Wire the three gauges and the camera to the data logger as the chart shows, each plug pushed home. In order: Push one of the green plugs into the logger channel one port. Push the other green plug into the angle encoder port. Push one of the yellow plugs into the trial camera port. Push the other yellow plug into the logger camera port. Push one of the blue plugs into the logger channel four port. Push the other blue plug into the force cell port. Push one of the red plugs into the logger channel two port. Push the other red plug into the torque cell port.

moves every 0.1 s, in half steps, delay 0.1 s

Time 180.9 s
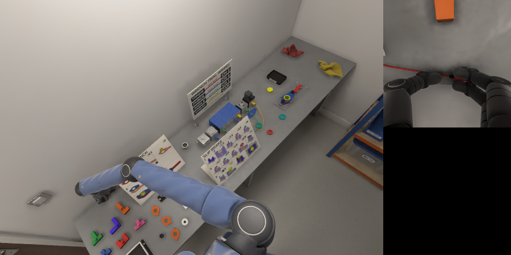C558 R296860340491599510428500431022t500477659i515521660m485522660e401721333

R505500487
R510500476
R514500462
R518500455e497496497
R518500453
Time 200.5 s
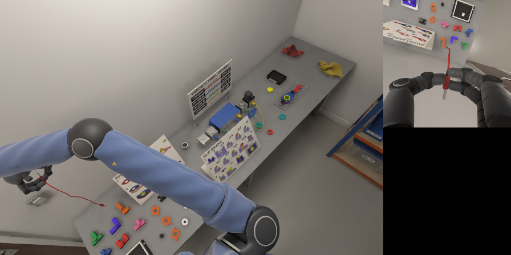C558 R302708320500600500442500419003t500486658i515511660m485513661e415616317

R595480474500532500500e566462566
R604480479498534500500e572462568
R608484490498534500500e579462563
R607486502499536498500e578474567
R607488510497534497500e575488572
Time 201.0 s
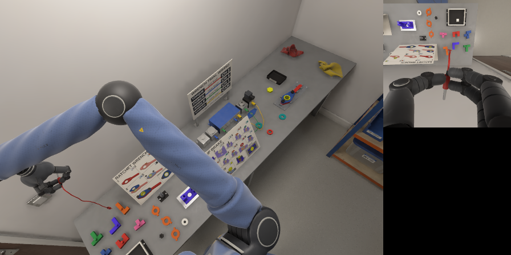C558 R332703316499600501418500443003t500486658i515511660m485513661e442601339

R604492514497532497500e578482559
R604494514499530498500e581476545
R602496513499526498500e577484546
R602498513499524498500e575498554
R601500517499522498500e575506556
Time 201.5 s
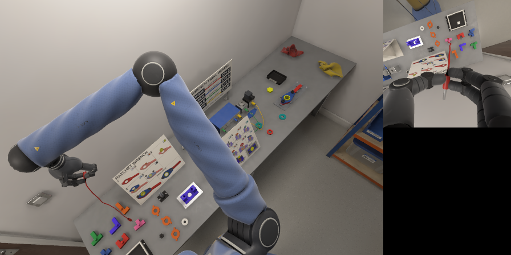C558 R358702320499600501406499465003t500486658i515511660m485513661e461596352

R602504528499520498500e580510557
R602504538499520498500e585512556
R599508558499518498500e589516557
R596512578499516498500e593522556
R590516595501514496500e593530556
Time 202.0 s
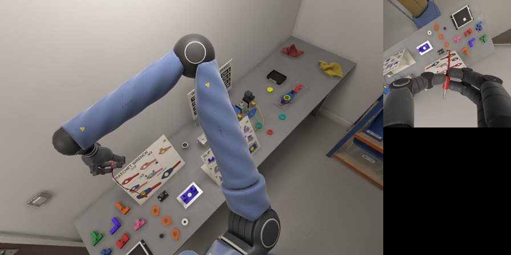C558 R386704333499600500401499483003t500486658i515511660m485513661e487598368

R585518606501512496500e590536552
R574522607500510498500e583536546
R569526604500508498500e577536540
R566526589502508499500e568536534
R564528574502508499500e564536531
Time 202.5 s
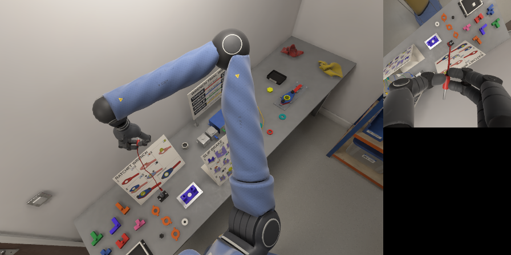C558 R407711362499600499400499494003t500486658i515511660m485513661e513607381

R564530557502506499500e561536528
R563536543502506499500e556538524
R556546533
R551558525500502498500
R544568521500502498500
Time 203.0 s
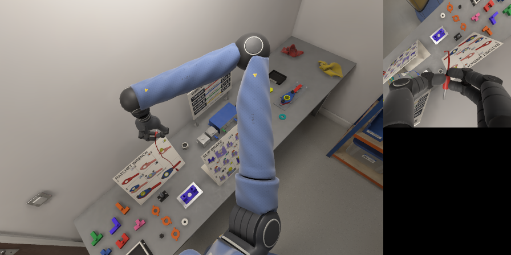C558 R426724376500600500400500499003t500486658i515511660m485513661e532620390

R536570521e529546524
R536570528e531550524
R543570534502496500500e540568529
R549568541502494500500
R554564549500492500500
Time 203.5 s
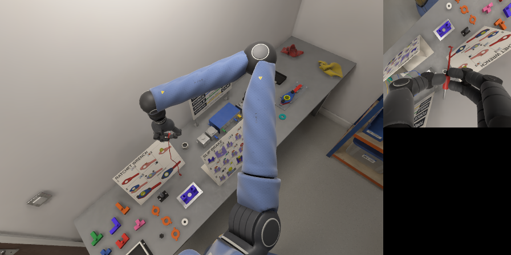C558 R435743385500600500400500497003t500486658i515511660m485513661e540632396

R557558551500490500500
R556552549502490499500e553548509
R534530527502494499500
hold
R497496495
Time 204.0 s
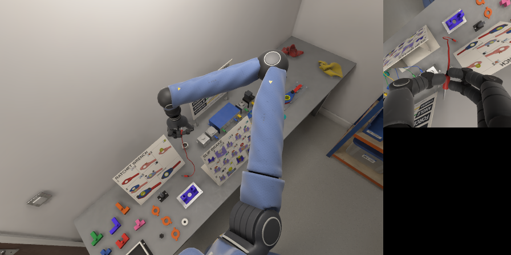C558 R448756397500600499400500490003t500486658i515511660m485513661e553645399

hold
R500496498502500500500
hold
hold
R519516513500494500500
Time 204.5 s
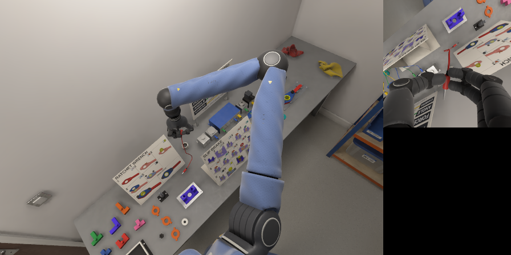C558 R448756397500600500400500490003t500486658i515511660m485513661e553645399

R542544537500486500500
R559562552500482500500
R563566553500480500500e556580506
R561566552502476500500e555586503
R558566550502474499500e553584501
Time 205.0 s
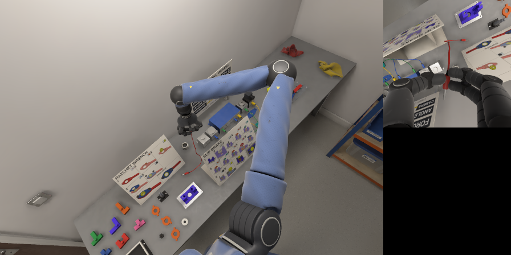C558 R462773410500600499404500472003t500486658i515511660m485513661e567663400

R558566548502476499500e550572496
R560566548502476499500e548552491
R560562548502476500500
R558560550502480500500
R562560551502482499500
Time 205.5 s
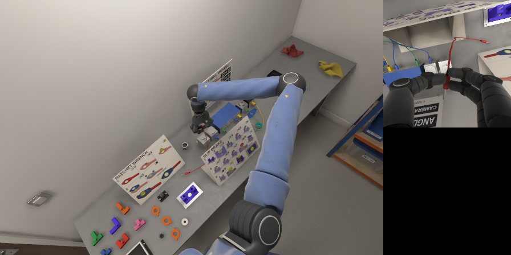C558 R477790423500600499412500453003t500486658i515511660m485513661e577676399

R560556550502482499500
R560554550502482500500
R560554550502482500500e528526488
R562552549502484500500e521520491
R563548547500486500500
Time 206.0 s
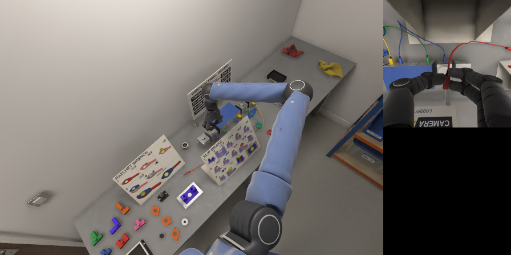C558 R495808440500600499422499438003t500486658i515511660m485513661e587687395

R567548544496490501500
R574544543489492503500
R579540540484496504500
R580536535481500503500
R577538523480500505500
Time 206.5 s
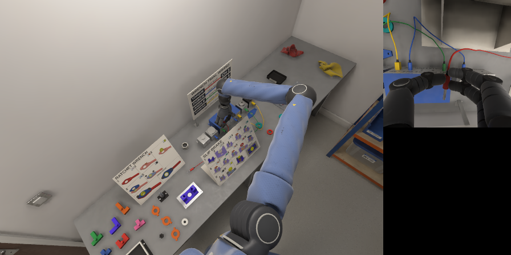C558 R513820451498599488426490433003t500486658i515511660m485513661e590691393

R567544513479500509500
R552552497481500512500
R535554482486500515500
R522554479492498515500
R513552481500496515500
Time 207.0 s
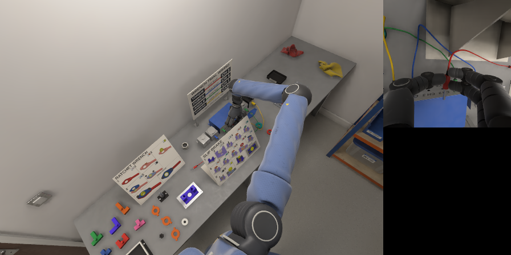C558 R528835451487595470429470437003t500486658i515511660m485513661e586692395

R506550485507496514500
R501546488511496513500
R498536491512498511500e512518495
R500528494510498511500e509518496
R499516496e498510500
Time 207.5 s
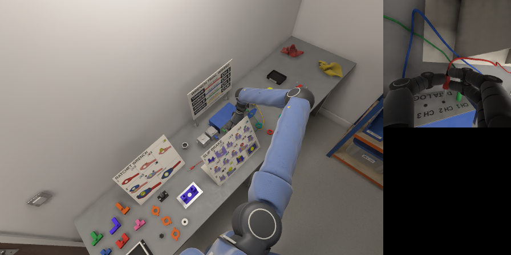C558 R528849449477594475436466432003t500486658i515511660m485513661e591696393

hold
R499496498
R501496496
hold
hold
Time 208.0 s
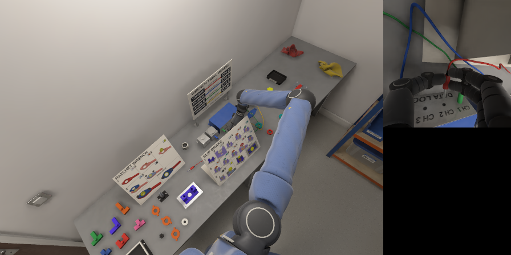C558 R528850449476594476436466431003t500486658i515511660m485513661e591697393

hold
hold
hold
R499494498
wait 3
R493494502
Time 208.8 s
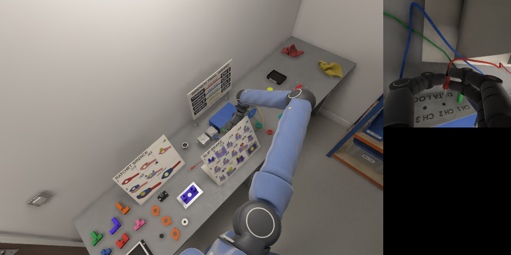C558 R528850449476594476436466431003t500486658i515511660m485513661e591697393

R486494507497498497500
R483496508
R483496508497500497500
R493496502499500498500
hold
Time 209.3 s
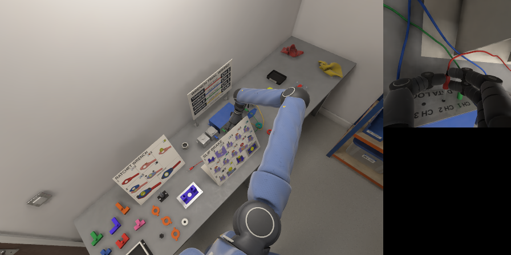C558 R525850451478594473436465432003t500486658i515511660m485513661e585696396

hold
hold
hold
hold
hold
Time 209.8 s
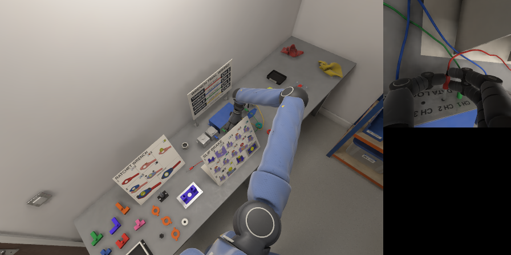C558 R524850451478594473436466431003t500486658i515511660m485513661e584696396

hold
R500498500499500498500e477512509
R498500501497500497500
R496502501
R493498502
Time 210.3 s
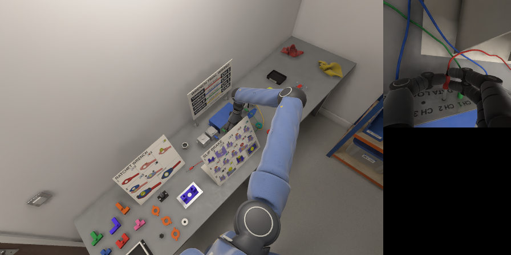C558 R524851452480594472435466432003t500486658i515511660m485513661e582698397

R493494504e479510509
R492490506e482512506
R493494504e479514509
R492494506
R493494504
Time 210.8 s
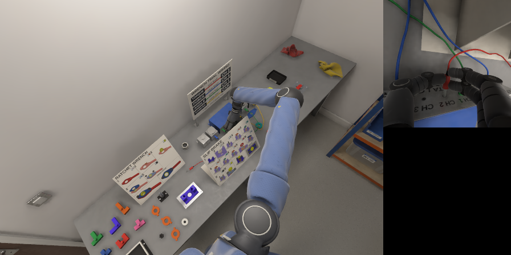C558 R522851454480594471435465432003t500486658i515511660m485513661e580699398

R496494501
hold
hold
R493494504
R487492509
R484492513e472514512
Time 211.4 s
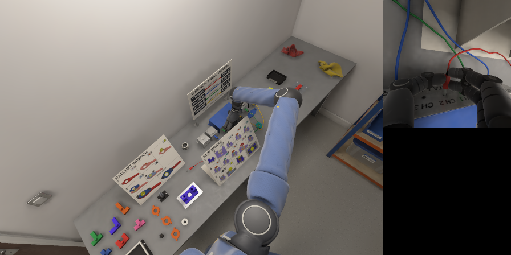C558 R521850454480594471435465432003t500486658i515511660m485513661e579699398

R484494513e475518508
R484494513507498506500e493512504
R482494514512494509500e505504497
R485494511510494509500e500500500
R485492511508496508500
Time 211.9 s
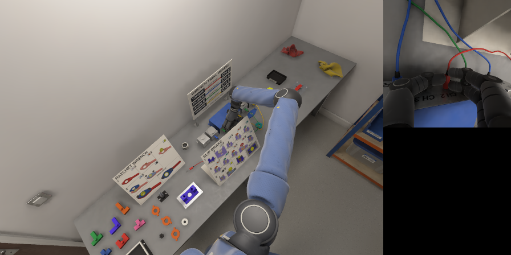C558 R519851457478594474438466430003t500486659i515511660m485512661e580701398

R483494512t500519488i500485492m500483490
R482492514
hold
R483494512
R483494512
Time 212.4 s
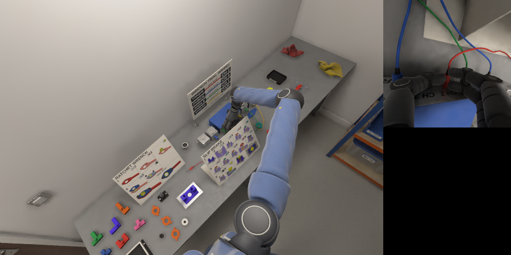C558 R519850458475594477439466428003t500486659i515511660m485512661e581700398

hold
R483494510
R489494503
R495494497
R497494495
R498494493
R498494493
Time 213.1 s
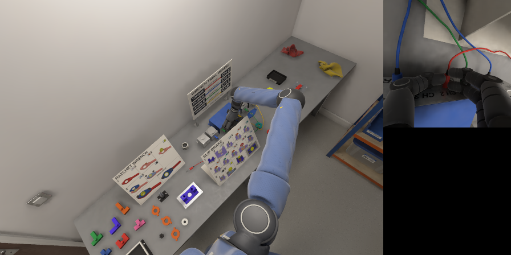C558 R519850458475594477440466428003t500486660i515511660m485511661e582700397

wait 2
Rt500517488i500487492m500486491
Rt500508494i500496496m500495495
Rt500496499i500507499m500506498
Rt500492500i500510500m500510499
Rt500491500i500511501m500511500
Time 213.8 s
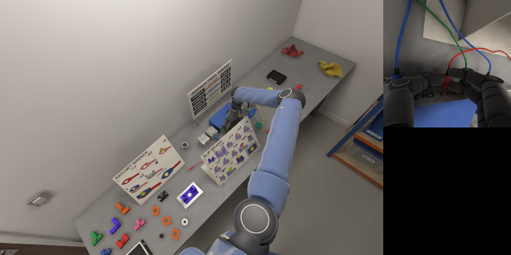C558 R519850457475594477440466428007t500484659i515513659m485513659e583700397

Rt500492500i500507501m500507501
Rt500498499i500503500m500502500
hold
Rt500502500m500499500
hold
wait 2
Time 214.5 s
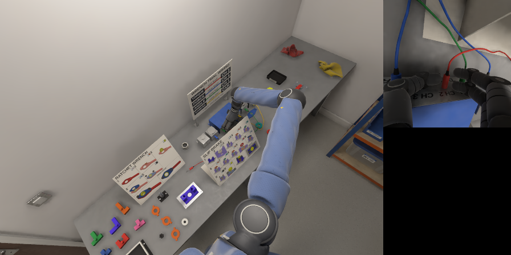C558 R519850457475594477440466427021t500477659i515522660m485521660e583700397

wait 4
R501484494m500501500
R502468492500500498500
R502444490507502489500
R493424486513502481500
R468420471516502477500t500499500
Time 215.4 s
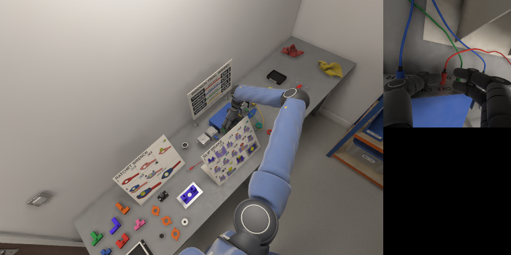C558 R519842456480596481438472427022t500477659i515522660m485522660e590697393

R438426460518502476500
R420440449520498478500
R410454440517492482500
R410470432511480488500
R415482427506468493500
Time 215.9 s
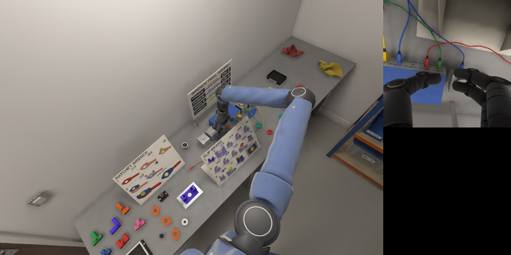C558 R503826446497600497436496423023t500477659i515522660m485522660e589695394

R417490421502458499500
R420494418500454500500e450494525
R422498416500452500500e444490525
R420500418500452500500
R424508417498452500500
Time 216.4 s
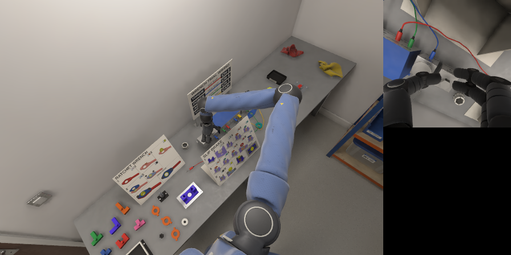C558 R480824425500600501470501405023t500477659i515522660m485522660e577694400

R430518418498450500500
R436528420498448501500
R439538421498448501500e429508519
R445544422500448500500
R449546425500448500500
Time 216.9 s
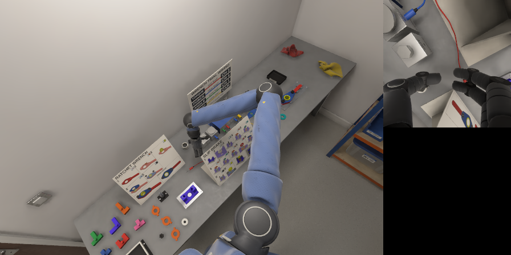C558 R461831403500600500518500402023t500477659i515522660m485522660e557695406

R455544433500454502500
R461536443500462502500
R475524459500472502500
R486512474500484502500e477502502
R493504486500494500500e487498503
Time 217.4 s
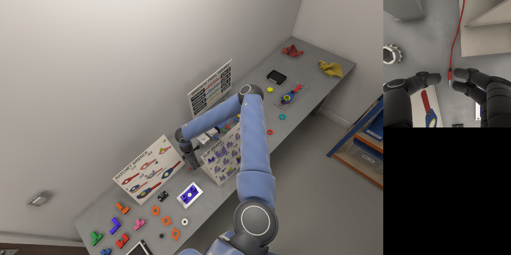C558 R450843387500600500555500417023t500477659i515522660m485522660e540700409

R498498493500498500500
R500496498
hold
hold
hold
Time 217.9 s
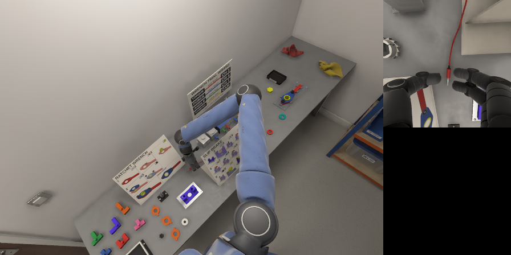C558 R449844386500600500558500419023t500477659i515522660m485522660e538700409

hold
R499512496
R498528493
R497544489500502500500
R495552488
R496548491
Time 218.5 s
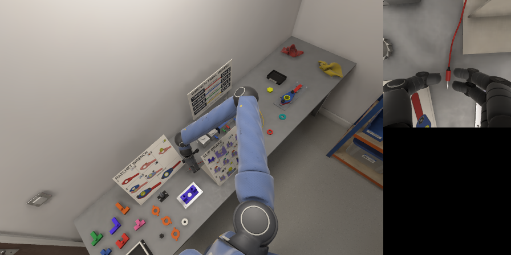C558 R448852384500600500557499418023t500477659i515522660m485522660e535703409

R498538493
R501528496
R500518498
R503508497
hold
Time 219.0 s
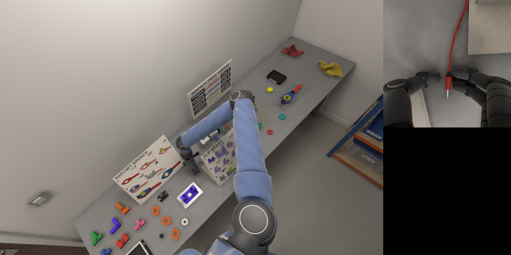C558 R448861384500600500557500418022t500477658i515521659m485522659e531709409

Ri500500501m500500501
hold
Rt500501500
Ri500501501
hold
Rt500500501
Rt500504501i500497501m500497501
Ri500496501m500496501
Rt500504500
Rt500504500i500495500m500495500
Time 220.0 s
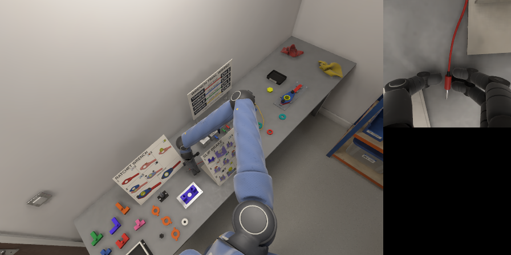C558 R448861384500600499557500418017t500480659i515519660m485519660e531709409

Ri500495500m500495500
Rt500503500
Rt500498500i500496500m500500501
Rt500501499i500499500m500499500
Rt500508495i500493496m500493496
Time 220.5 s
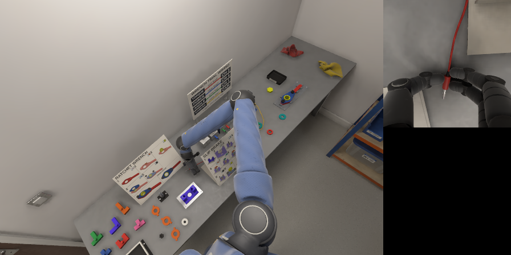C558 R448861384500600500557500418008t500483658i515514660m485514660e531709409

Rt500516492i500489494m500488494
Rt500517490i500487493m500486493
R499494498
R499486498m500486493e500494500
R500478498t500515491i500487493m500485493e504486501
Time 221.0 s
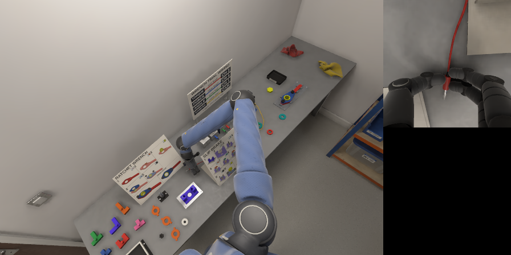C558 R448861384500600499557500418004t500486657i515512659m485514659e531709409

R501472496
R501470496
R500470498
R500482498
hold
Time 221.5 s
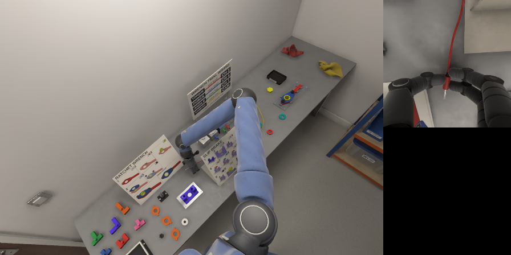C558 R448854384500600500557500418004t500486657i515512659m485513660e534705409

hold
hold
R505486503500504500500t500516490i500487493m500484491
R514474512502508500500
R527458525502518500500
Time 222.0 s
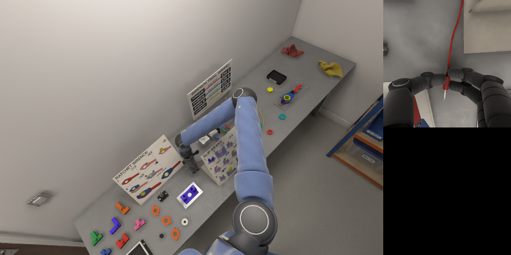C558 R448853384500600500556500417003t500486657i515511658m485513660e534705409

R540450539500532498500
R554452549501552496500e560480492
R561460552501570494500e558480492
R567468554502578492500
R572478551500578492500
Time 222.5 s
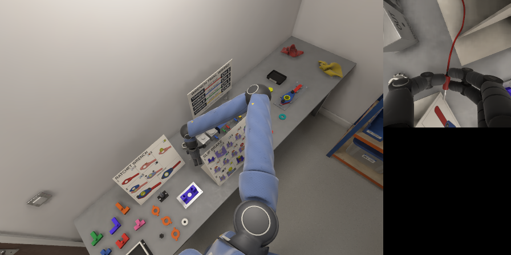C558 R462841397503600500512500401003t500486657i515511658m485513660e554699407

R571490547498576491500
R568502540498570491500
R562514534500560494500
R555526528500550498500
R542532521505536505500
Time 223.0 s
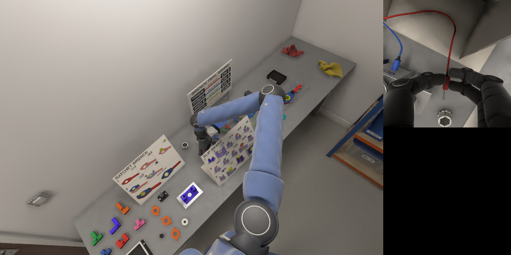C558 R479841408508600495453500412003t500486657i515511658m485513660e565699404

R531534516508526508500e536500488
R522530510508518508500
R515520506507512506500
R508508502503506503500
hold
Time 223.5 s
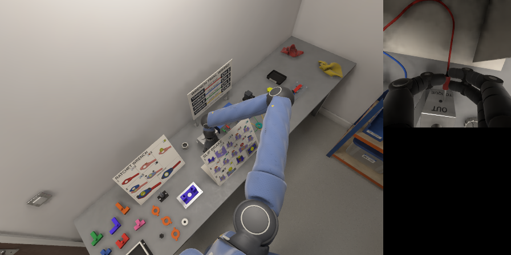C558 R487850413502600499433500426003t500486657i515511658m485513660e573700401

hold
hold
hold
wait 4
R499500498
hold
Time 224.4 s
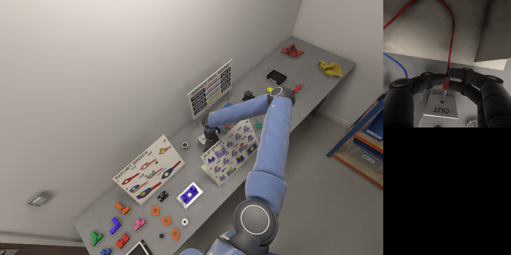C558 R487851414502600499432500427003t500486657i515511658m485513660e573700401

hold
hold
R500496500500500502500
R497496503
R499498506
R499498504
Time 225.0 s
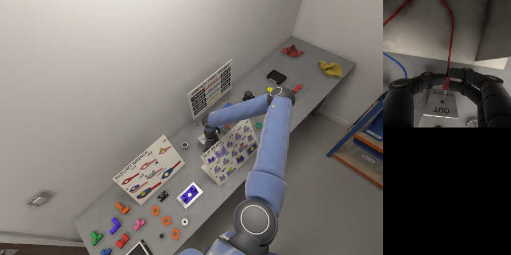C558 R487851414501600499432500427003t500486657i515511658m485513660e573700401

hold
R499496498
hold
R500496498
hold
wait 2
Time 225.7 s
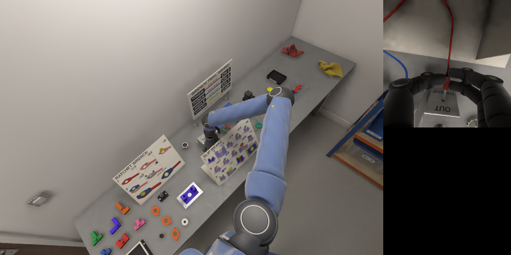C558 R486851415501600499432500427003t500486657i515511658m485513660e573701401

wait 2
R498498501497500497500
R497498503493500494500
R495500505
R495500505
R495496505
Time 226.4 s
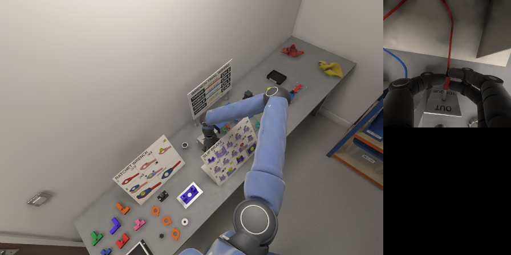C558 R485852417503600495432499427003t500486657i515511659m485513660e569701402

R493492504
R492494506
R492496508
hold
R496494501
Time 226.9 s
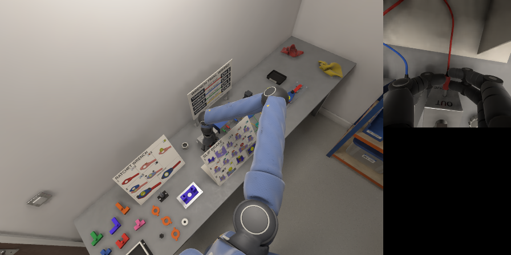C558 R484851418504600495432499427003t500486657i515511659m485513660e567701403

hold
hold
R493494504
R487494509
R484494513
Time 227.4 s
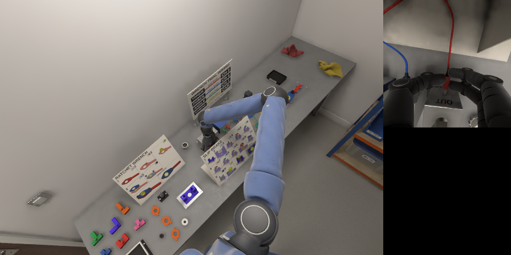C558 R483851419504600495432499427003t500486657i515511658m485513660e566701403

R485494511501500502500
R484494513507498506500
R484494515512494511500
R486494513512494511500
R487492511508498508500
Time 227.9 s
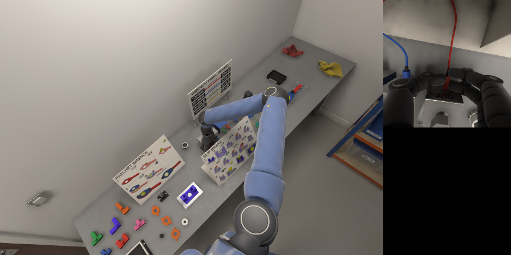C558 R481851421499600500434500425003t500486658i515511658m485513660e567701403

R482494514
R480494516503498503500
R482494514
hold
hold
R490494506
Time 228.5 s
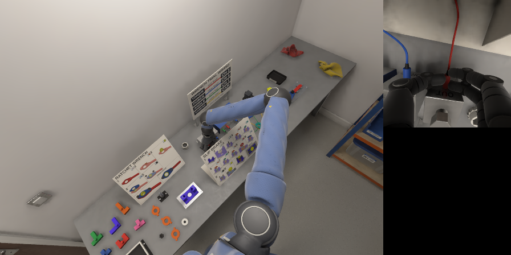C558 R480851422497600503435500424003t500486658i515511658m485512660e569701402

R496494499
R499494496
R501496494
hold
hold
